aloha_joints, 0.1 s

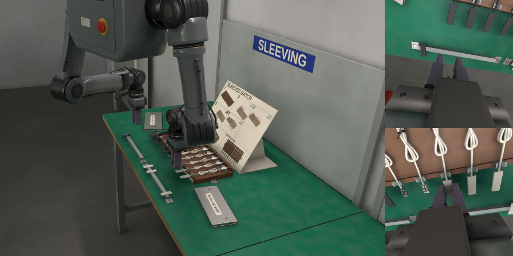R joints 0 14 -51 90 -42 -77 113, 237 -19 40, 0 0 -100, -35 -94 0, 15. L joints -26 -6 13 115 -13 -89 -21, 272 287 116, 0 0 -100, -34 -94 0, 23. Torso joints 639. Base. Camera -681 -1003 809, 65 64 -41, 71 -70 4
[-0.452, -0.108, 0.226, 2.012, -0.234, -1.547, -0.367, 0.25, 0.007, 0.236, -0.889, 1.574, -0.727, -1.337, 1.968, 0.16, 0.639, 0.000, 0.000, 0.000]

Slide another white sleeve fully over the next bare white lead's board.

[-0.451, -0.108, 0.226, 2.013, -0.234, -1.547, -0.367, 0.25, 0.008, 0.238, -0.893, 1.575, -0.724, -1.337, 1.969, 0.27, 0.639, 0.000, 0.000, 0.000]
